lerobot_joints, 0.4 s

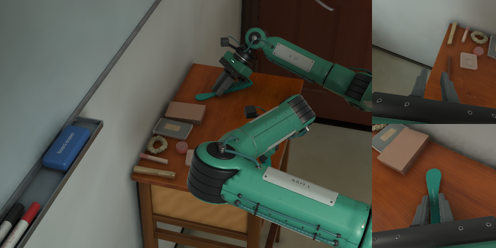R joints 26 49 -1 74 -101 79 -54, 662 -544 15, 50 46 -74, 69 -73 1, 18. L joints 98 -4 -102 108 -122 100 124, 501 -111 129, 67 14 -73, 21 -98 0, 26. Torso joints 536. Camera 243 1050 1191, 25 -74 -62, -95 -30 -2
{"right_j1.pos": 26.4, "right_j2.pos": 48.6, "right_j3.pos": -0.9, "right_j4.pos": 73.9, "right_j5.pos": -101.4, "right_j6.pos": 78.9, "right_j7.pos": -54.2, "right_grip.pos": 16, "left_j1.pos": 98.1, "left_j2.pos": -3.7, "left_j3.pos": -102.0, "left_j4.pos": 107.8, "left_j5.pos": -122.0, "left_j6.pos": 100.0, "left_j7.pos": 123.8, "left_grip.pos": 24, "t1.pos": 536.2}

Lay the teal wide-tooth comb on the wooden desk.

{"right_j1.pos": 26.2, "right_j2.pos": 48.4, "right_j3.pos": -0.9, "right_j4.pos": 73.8, "right_j5.pos": -101.4, "right_j6.pos": 78.6, "right_j7.pos": -54.4, "right_grip.pos": 31, "left_j1.pos": 98.1, "left_j2.pos": -3.7, "left_j3.pos": -101.9, "left_j4.pos": 107.8, "left_j5.pos": -122.0, "left_j6.pos": 100.0, "left_j7.pos": 123.8, "left_grip.pos": 24, "t1.pos": 535.8}
